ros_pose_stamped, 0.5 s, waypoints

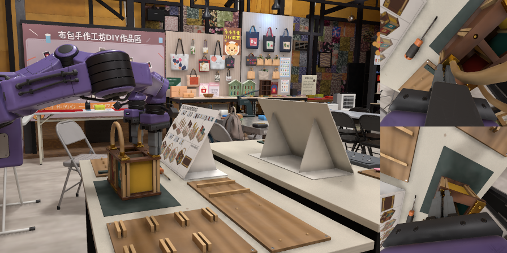R 510 -133 144, 0 1 -100, -88 -48 0, 8. L 515 66 144, 0 0 -100, -88 -48 0, 8. Base. Camera 143 -1082 363, 46 88 -14, 89 -46 0
right_pose: {position: {x: 0.5097, y: -0.1334, z: 0.1442}, orientation: {x: -0.860, y: 0.511, z: 0.003, w: 0.002}}
right_gripper: {position: 0.0081}
left_pose: {position: {x: 0.5149, y: 0.0663, z: 0.1441}, orientation: {x: 0.860, y: -0.510, z: 0.002, w: 0.001}}
left_gripper: {position: 0.0081}
base: {forward: 0.0000, left: 0.0000, turn_left: 0.000}

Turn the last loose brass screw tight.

right_pose: {position: {x: 0.5102, y: -0.1325, z: 0.1439}, orientation: {x: -0.406, y: 0.914, z: 0.001, w: -0.001}}
right_gripper: {position: 0.0051}
left_pose: {position: {x: 0.5152, y: 0.0670, z: 0.1439}, orientation: {x: 0.408, y: -0.913, z: 0.001, w: 0.000}}
left_gripper: {position: 0.0066}
